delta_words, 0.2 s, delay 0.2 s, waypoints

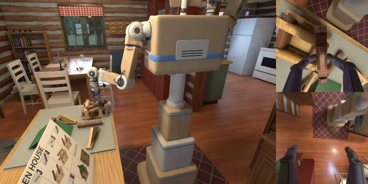R 560 91 1318, 0 100 0, -97 0 -24, 126, tips 0 -74 146, 0 74 147. L -303 518 977, 1 100 -3, 71 -3 -70, 24, tips 0 20 145, 0 -20 147. Base. Camera 635, 0 40 92, 100 1 0

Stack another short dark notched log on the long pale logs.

R right 0i500500500 L left 43 up 1 away 96 tipnear 2 cw 22 tipright 2 close 15t500479490i500535482 B500499500
